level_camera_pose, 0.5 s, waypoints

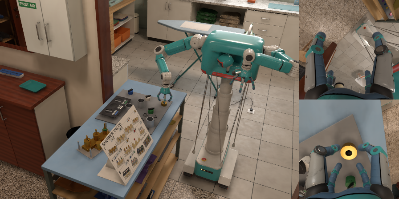R 149 1290 1943, -1 100 1, -5 0 -100, 58, tips 0 -36 123, 36 0 123, 0 36 123, -36 0 123. L 622 957 1627, 0 100 0, -91 0 40, 126, tips 0 73 123, 73 0 123, 0 -73 123, -73 0 123. Base. Camera 1348, 1 55 83, 100 -2 0
R537823736499600501495500400058t500500500i500500500m500500500r500500500 L656739657500600500409500540126t500500500i500500500m500500500r500500500 B500500500

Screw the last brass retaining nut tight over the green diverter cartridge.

R537827736499600500536501407059
